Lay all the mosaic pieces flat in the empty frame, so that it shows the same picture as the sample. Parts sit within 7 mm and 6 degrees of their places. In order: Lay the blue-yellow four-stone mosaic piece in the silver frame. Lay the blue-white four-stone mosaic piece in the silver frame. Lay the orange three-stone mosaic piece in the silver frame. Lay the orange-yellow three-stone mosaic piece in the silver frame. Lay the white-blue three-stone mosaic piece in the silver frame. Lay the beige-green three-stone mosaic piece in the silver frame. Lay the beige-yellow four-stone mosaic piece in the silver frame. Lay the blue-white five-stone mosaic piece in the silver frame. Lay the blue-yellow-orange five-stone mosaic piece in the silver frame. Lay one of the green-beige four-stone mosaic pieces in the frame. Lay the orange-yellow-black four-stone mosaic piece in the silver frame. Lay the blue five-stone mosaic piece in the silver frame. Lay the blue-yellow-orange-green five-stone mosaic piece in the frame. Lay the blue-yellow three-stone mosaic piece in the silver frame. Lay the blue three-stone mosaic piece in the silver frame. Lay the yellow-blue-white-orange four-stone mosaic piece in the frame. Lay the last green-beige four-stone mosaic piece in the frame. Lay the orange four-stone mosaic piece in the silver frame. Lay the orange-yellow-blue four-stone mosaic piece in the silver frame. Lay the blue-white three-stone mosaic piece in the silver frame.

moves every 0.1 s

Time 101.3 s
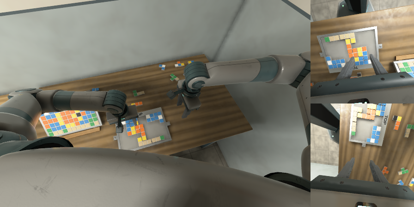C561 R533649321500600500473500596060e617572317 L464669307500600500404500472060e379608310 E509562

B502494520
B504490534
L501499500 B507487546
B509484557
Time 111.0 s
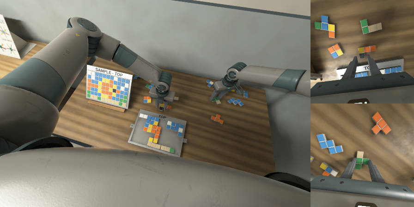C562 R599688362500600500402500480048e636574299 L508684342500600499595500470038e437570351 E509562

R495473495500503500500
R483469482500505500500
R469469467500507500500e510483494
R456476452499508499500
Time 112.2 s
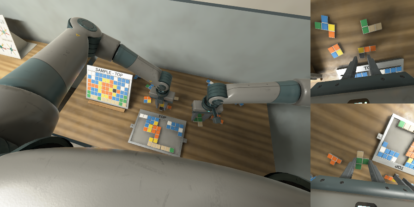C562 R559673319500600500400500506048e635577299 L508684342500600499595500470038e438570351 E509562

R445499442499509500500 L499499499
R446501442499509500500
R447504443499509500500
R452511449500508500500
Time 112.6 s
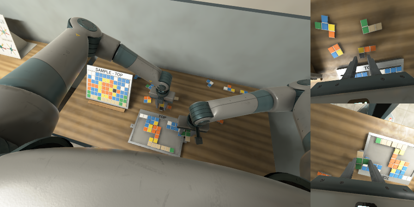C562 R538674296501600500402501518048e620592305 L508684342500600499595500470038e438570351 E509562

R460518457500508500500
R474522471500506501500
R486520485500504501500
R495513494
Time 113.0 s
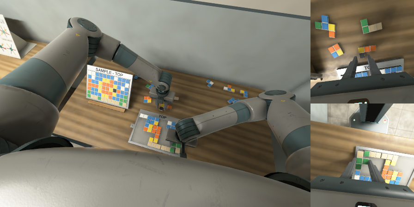C562 R527681285500600500403500526048e609605305 L508684342500600499595500470038e438570352 E509562

R499506498
hold
hold
hold
R500499501 L499502498
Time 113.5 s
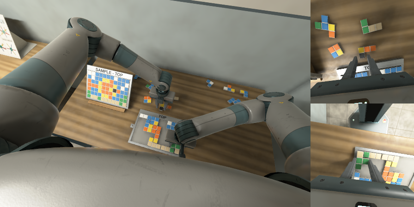C562 R527682284500600500404500526048e609606304 L508684342500600499595500470038e438570352 E509562

R500500502500501500500 L498506498500499500500
L498510498
R500501501 L499512499
R500504500 L500510499
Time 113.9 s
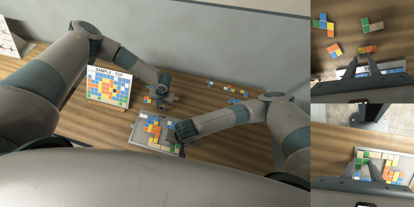C562 R527683285500600500404500527048e609606304 L508688342500600499596500471038e438573351 E509562

R500507499 L500507498
R500509498
R500509498 L499501499
R499506498
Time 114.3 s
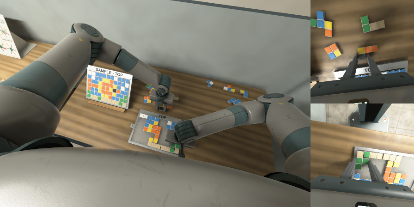C562 R527685285500600500404500527048e609607303 L508690342500600499596500471038e438574351 E509562

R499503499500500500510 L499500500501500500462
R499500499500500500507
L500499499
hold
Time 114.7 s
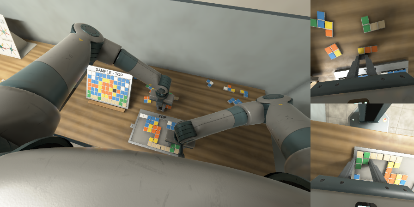C562 R527687285500600500404500527055e609608302 L508690342500600500596500471023e438574351 E509562

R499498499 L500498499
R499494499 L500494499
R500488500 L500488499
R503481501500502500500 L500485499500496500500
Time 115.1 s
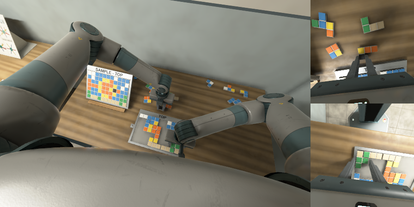C562 R527684285500600500404500527055e609607303 L508687342500600500596500471023e438573351 E509562

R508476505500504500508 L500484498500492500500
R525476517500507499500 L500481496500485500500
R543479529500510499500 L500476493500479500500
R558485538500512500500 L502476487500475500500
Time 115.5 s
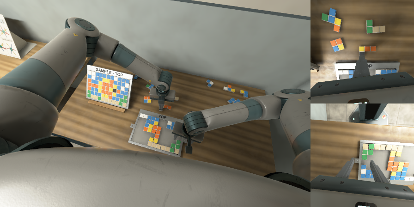C562 R535677291500600500406500534063e618599303 L508682341500600500599500486000e437570351 E509562

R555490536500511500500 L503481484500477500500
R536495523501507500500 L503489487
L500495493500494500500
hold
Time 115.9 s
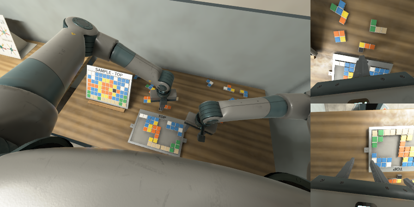C561 R549675300500600500410500544063e631589296 L509677337500600500600500507000e435570352 E509562

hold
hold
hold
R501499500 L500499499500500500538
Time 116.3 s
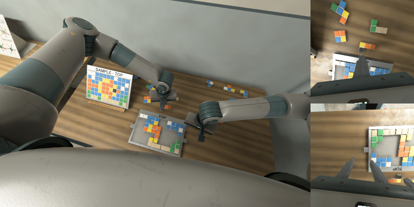C562 R549675300500600500410500544063e632589296 L509677337500600500600500507000e435570352 E509562

R508499505500502500500 L499498501500502500500
R519498513500504500500 L498497503500504500500
R535498524500507500500 L497495507500507500500
R550498533500510500500 L497495509500510500500
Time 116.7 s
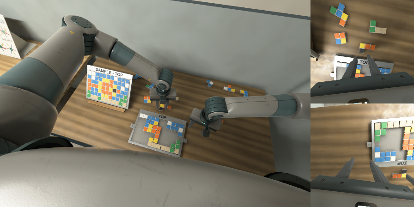C562 R557674306500600500413500549063e636586293 L508676339500600500600500501038e435569352 E509562

R560498540500512500500 L497500509500512500500
R564497543500513500500 L497506508500512500500
R564497544500513500500 L497512506500512500500
R564497544501513500500 L497515505501513500500
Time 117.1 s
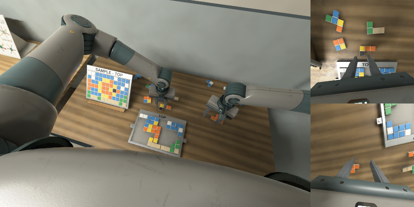C561 R580674322500600499421500562063e647576283 L507678342499600500599501486038e434568352 E509562

R564497544501513500500 L498516502501512500500
R565497544501513499500 L499515501500511500500
R565498544500513499500 L499512499500508500500
R565499544500513499500e502491501 L499508499500506500500
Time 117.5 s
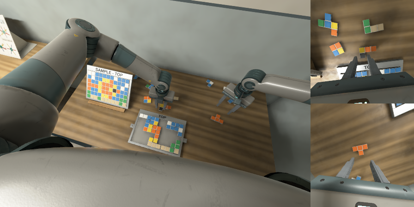C561 R603674338500600499432500574063e652571278 L507684342499600500596501474038e436571351 E509562

R565501544501513499500e498494507
R563504543501513499500
R555514537501512499500
R544523530501511499500
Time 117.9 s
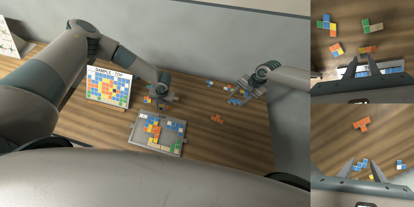C562 R625677353499600499445500583063e651570280 L507684342499600500596501472038e436571351 E509562

R527526518501508499500
R513523508501505499500
R502514502
L499499499
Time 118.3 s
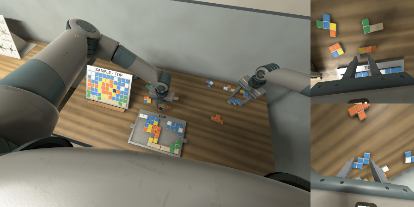C562 R630684356500600500450500587063e647575283 L507684342499600500596501472038e436571351 E509562

hold
hold
hold
L499503498
R499499499500501500500 L499506497
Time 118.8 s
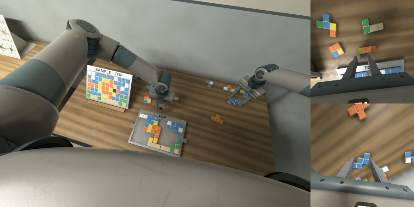C562 R630685356500600500450500587063e647575283 L507685342499600500596501472038e436571351 E509562

L499510497
L499511498
L499511498
L499508499500499499500
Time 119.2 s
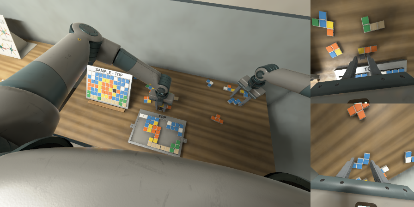C562 R630685356500600500451500587063e647575283 L507689342499600500596501472038e437574350 E509562

L499504499
L499501499500500500462
hold
L499499499
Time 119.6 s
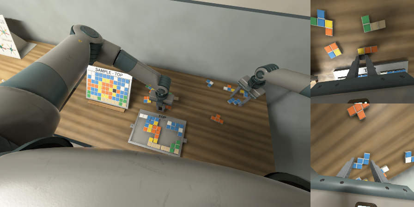C562 R630685356500600500451500587063e647575283 L507690341499600500596500472023e437575350 E509562

hold
L499498499
L499494499
L499488499500498500500
L499481499501492499500
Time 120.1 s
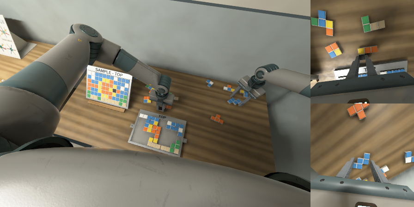C562 R630685356500600500451500587063e647575283 L507688341499600500596501473022e437574350 E509562

L499475497500483499500
L502470484500470500500
L505468468500459500500
L509475452500452500500e495528492
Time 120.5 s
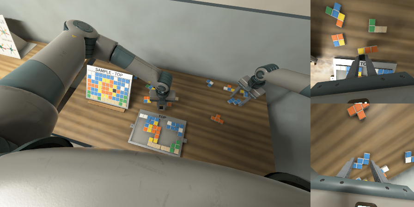C562 R630685356500600500451500587063e647575283 L508679337500600500600500504022e434572351 E509562

L510485444500449500500e495553483
L510494439500448499500
L510499438500447499500
L511505440500448499500
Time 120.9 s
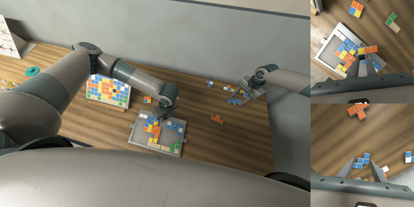C562 R630685356500600500451500587063e647575283 L512675319500600500583500556022e434590345 E509562

L510512445500450500500e519547476
L508517458500457500500e516538479
L504518475500468500500
L501515489500481499500
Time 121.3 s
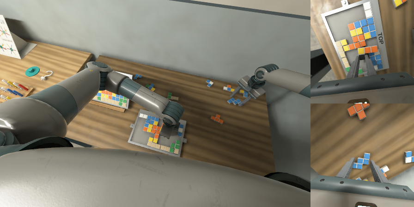C561 R630685357500600500451500587063e647575283 L515680301499600500535500594022e440604337 E509562

L499508496500491499500
L499503499
hold
hold
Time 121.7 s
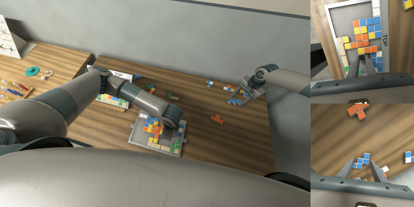C561 R630685357500600500451500587063e647575283 L516683300500600500527500596022e439607336 E509562

hold
R498502501 L500500498
R497505502 L500501497500499500500
R497509502 L500505497
R498510501 L499508499
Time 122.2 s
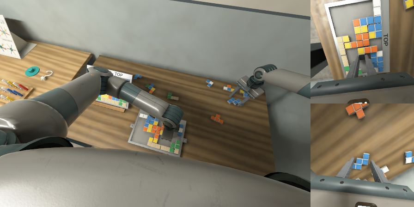C561 R630686357500600500451500587063e646577284 L516683299500600500526500596022e440608335 E509562

R499509500 L499510499
R499506500 L499509500
R499503499 L499506499
R499500499500499500460 L499502499500500500510
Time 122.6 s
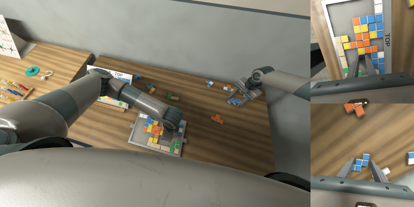C562 R630690358500600500451500587063e645578285 L516687299500600500526500596022e439609334 E509562

R499499499500499500460 L499500499500500500507
R499499499500500500460
R499499499500500500490
R499498499500500500490
R499493499500500500490 L499494499
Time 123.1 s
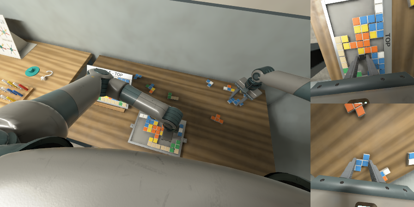C561 R630690358500600500450500587048e645579285 L516687299500600500526500596029e439609334 E509562

R499487499 L498488500500501500500
R498478499500499500500 L498480502501506500500
R493472496500496500500 L497476507501512500508
R476469485500493500500e510482493 L493475526500522500500
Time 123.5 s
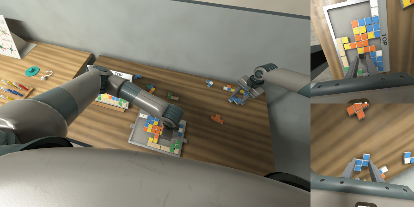C562 R629684357500600500449500586048e647575284 L516681300500600501533499595037e440605337 E509562

R457470473500490500500e511482491 L488478547500531500500
R440476463500488500500 L484484565500537500500
R432483458499487500500 L482490572500540500500
R428489456499487500500 L481494575500541500500
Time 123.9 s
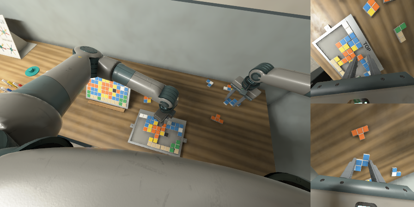C561 R611675346500600501438500578048e651570280 L511675320500600500568500573037e432589345 E509562

R428492456499487501500 L481496576500542500500
R427494455499487501500 L482498576500542500500
R428494454499487501500e486510518 L482499576501541500500
R428495455499486500500 L481500575501541500500
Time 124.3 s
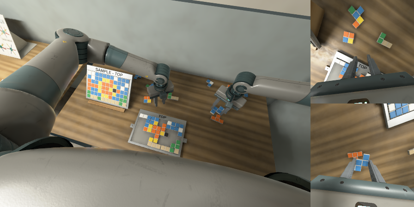C562 R586673331500600500426500567048e649573282 L505675348500600500595500531037e425576349 E509562

R428495456500486500500 L481500575501541500500
R429496456500487500500 L481502574501541500500
R430497457499488501500 L482504573501540500500
R430498456499488501500 L484510566501539500500
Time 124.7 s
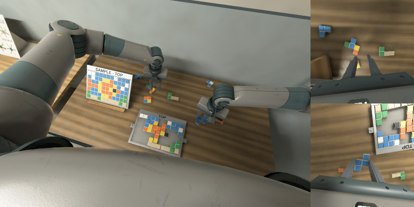C562 R561672315500600500416500554048e639580292 L498676375500600499598500481037e425571350 E509562

R429499456499487500500 L486517556501536500500
R429501455500487500500 L491522536501529500500
R430503456500487500500 L495521519501520500500
R437512460500487501500 L498514506501511500500
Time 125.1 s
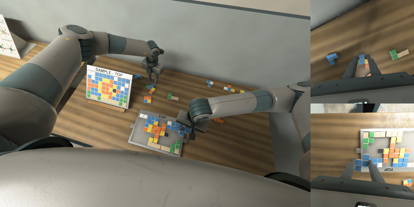C562 R536672299500600500408500540048e619593305 L495683390501600499585499447037e431575349 E509562

R447521466500488501500 L499507500
R465526478499491501500
R483524488500494500500
R495515496
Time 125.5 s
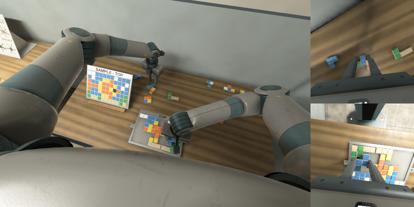C562 R522680291500600500404500529048e604603309 L495684391501600500583499444037e432576349 E509562

R500507498
hold
hold
hold
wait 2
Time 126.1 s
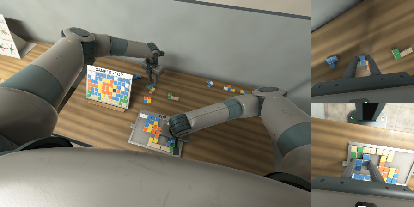C562 R522682290500600500404500528048e604604308 L495685391500600500583500444037e432576349 E509562

R501500500 L501498499
hold
hold
R500499499
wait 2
R499500499 L499502498
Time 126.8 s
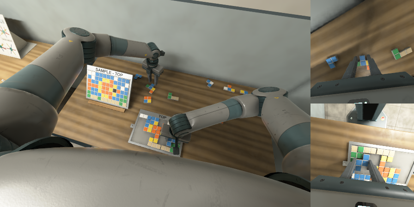C562 R522683291500600500404500528048e604604308 L495684391500600500583500444037e432576349 E509562

R499502499 L498506497
R499503499 L498510496500499500500
R500504499 L498512497
R500504499 L499510498
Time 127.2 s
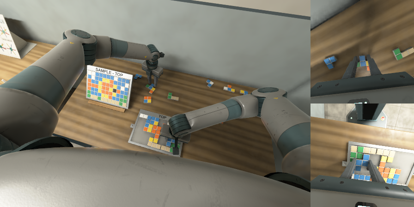C562 R522684291500600500404500528048e604605308 L494688390500600500583499444037e432578349 E509562

R501504499 L499507499
R501503499 L500503499
R501501499500500500510 L500501499501500500462
R501500499500500500507
